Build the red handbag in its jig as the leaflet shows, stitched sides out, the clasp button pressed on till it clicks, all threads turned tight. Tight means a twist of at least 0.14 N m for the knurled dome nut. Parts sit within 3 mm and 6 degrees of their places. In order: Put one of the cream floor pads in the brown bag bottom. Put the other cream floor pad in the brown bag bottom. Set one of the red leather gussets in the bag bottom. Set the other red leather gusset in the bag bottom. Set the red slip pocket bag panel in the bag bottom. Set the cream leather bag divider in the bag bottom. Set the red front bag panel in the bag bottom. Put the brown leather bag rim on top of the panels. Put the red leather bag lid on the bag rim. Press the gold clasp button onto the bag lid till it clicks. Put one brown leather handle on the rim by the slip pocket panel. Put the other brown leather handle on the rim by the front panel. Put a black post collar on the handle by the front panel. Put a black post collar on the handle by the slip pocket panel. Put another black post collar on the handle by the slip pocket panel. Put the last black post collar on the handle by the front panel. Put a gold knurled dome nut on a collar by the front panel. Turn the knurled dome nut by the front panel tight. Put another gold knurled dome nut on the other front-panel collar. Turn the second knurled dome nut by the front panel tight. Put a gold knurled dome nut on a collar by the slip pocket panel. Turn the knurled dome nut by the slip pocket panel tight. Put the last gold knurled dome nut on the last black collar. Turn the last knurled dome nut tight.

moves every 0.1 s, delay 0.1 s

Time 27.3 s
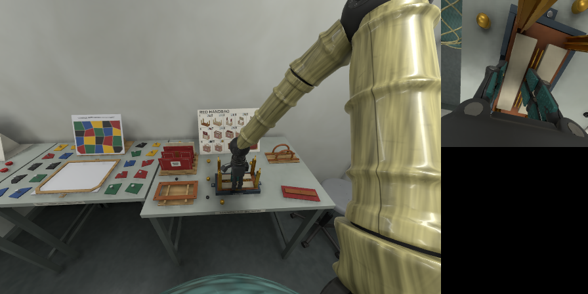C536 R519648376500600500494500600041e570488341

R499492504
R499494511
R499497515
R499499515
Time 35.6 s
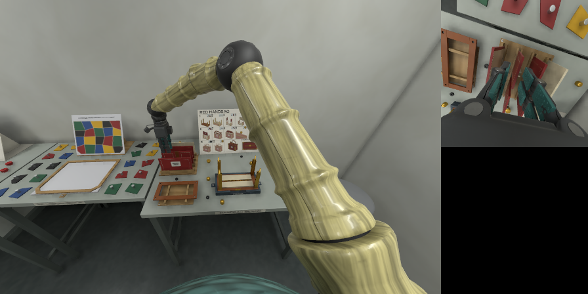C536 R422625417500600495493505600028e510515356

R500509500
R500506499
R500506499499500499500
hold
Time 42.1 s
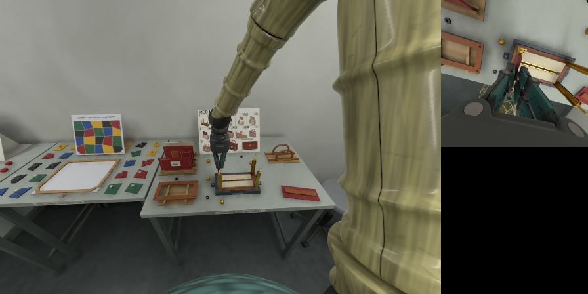C536 R498621381500600500600500505010e535468318

R500515499
R500509499
R500507499
R500504500
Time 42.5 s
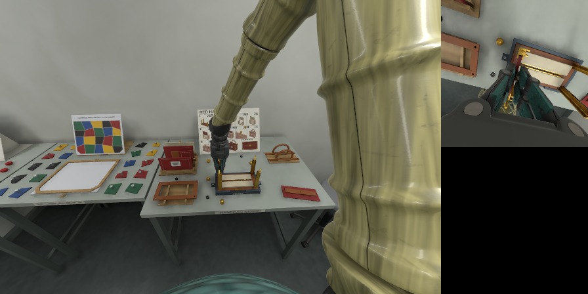C536 R498625380500600500600500505010e534470320

hold
hold
R500500499500500500517
hold
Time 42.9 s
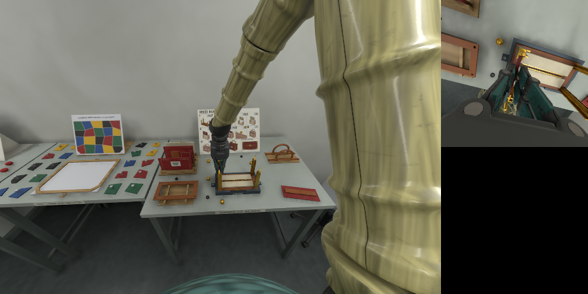C536 R498626380500600500600500505010e533470321

hold
hold
R499499500
R499491500
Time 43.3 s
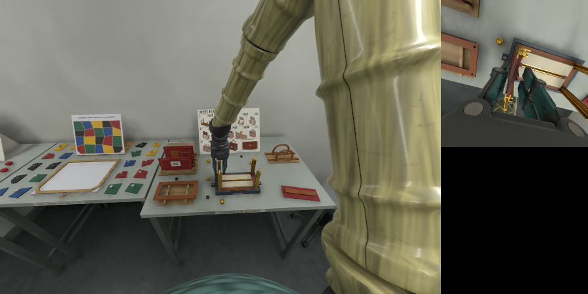C536 R498626380500600500600500506027e533470321

R500483500
R500481500500502500500
R499481501500506500500
R493477505500515500500
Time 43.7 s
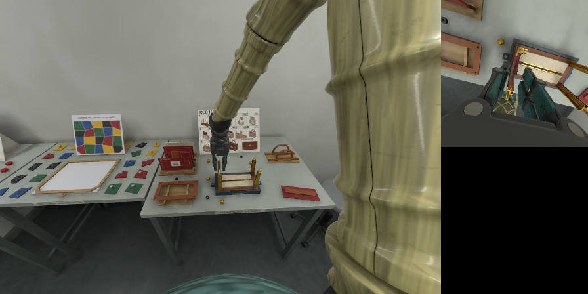C536 R498620381500600500600500503027e535468317

R486471510499524500500
R475474519499531500500
R465482527499535500500e456507497
R460493532498535499500e451516505
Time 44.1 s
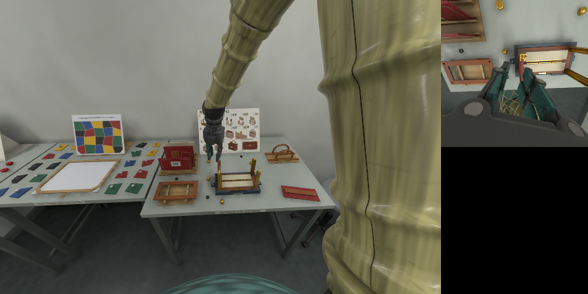C536 R490609387500600500594500465027e526465311

R460500531499531499500
R467504525500524500500
R475504519500517500500
R482504515500512500500e488512512
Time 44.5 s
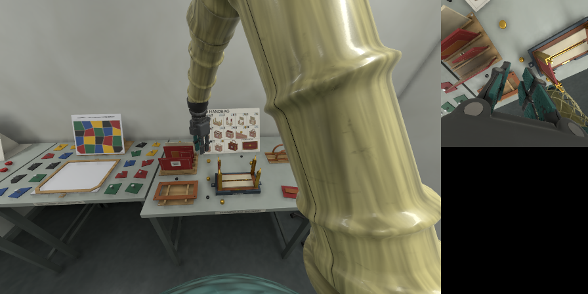C536 R473609400501600498569498428027e504475314

R484504514500511500500e497510514
R478506518500515500500e495515518
R469509524500521500500e488522522
R462512529499525500500e487528527
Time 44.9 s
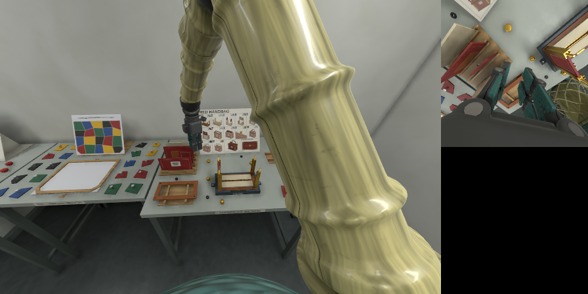C536 R465611406501600497554497416027e502479319

R461514530499527499500e490531531
R466515527500526499500e493530530
R472515522500523500500e490527522
R483513513500516500500e492519513
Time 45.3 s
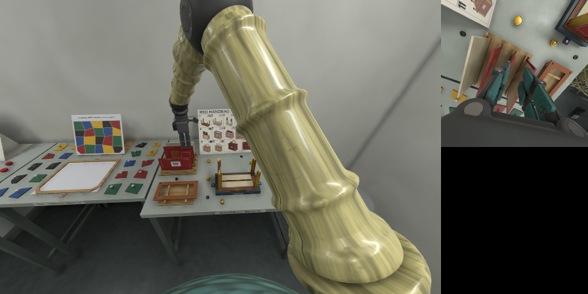C536 R449617418501600495518495402027e497492331

R493510505501508500500e498510508
R499504502501503501500e502503503
Re502500501
hold
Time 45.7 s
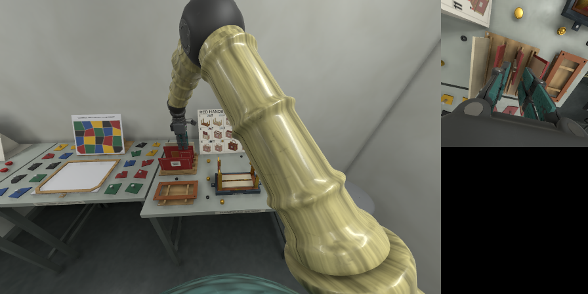C536 R446620421501600495506495400027e495498336

R499500499
hold
hold
R501507499
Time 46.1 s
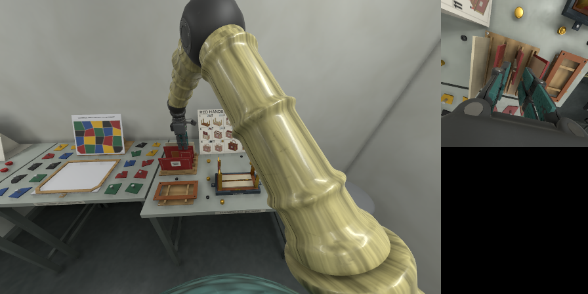C536 R446620421500600495506495400027e495497336

R500515497
R500520497500501499500
R500520498
R500515499500500500500
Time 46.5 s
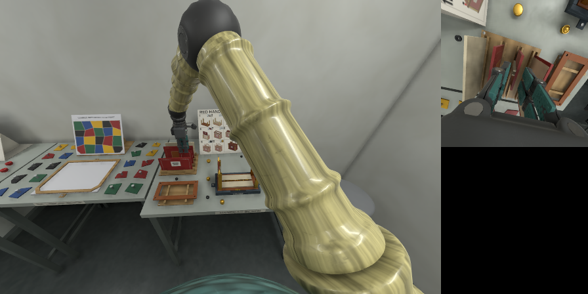C536 R446627420501600495505495400027e494500337

R500509499
R500504500
hold
hold
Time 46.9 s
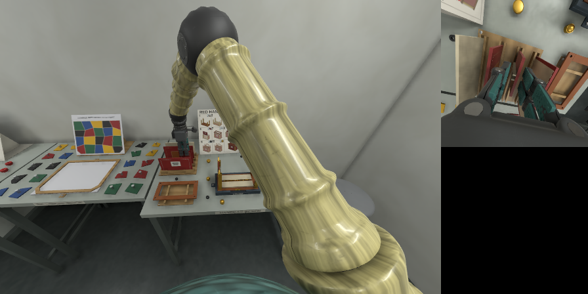C536 R446631420501600495506495400027e493502338

hold
R500499499500500500473
hold
hold
hold
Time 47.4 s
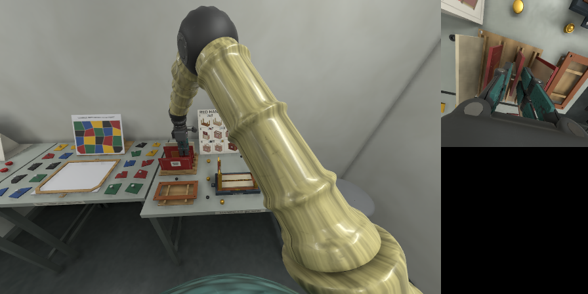C536 R446631420501600495506495400011e493502338

R500498500
R500490501
R500480501e506490495
R500469501500497500500e510486494
